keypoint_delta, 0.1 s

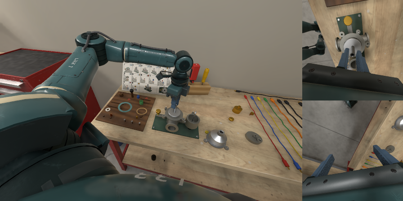R 455 232 -17, 0 100 -1, -38 0 92, 110. L 114 368 389, 1 100 0, 60 0 80, 21. Base. Head 38 42. Camera 1333, 0 66 75, 100 0 0

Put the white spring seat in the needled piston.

R500500500 L477470506516500518484501483 B500500500
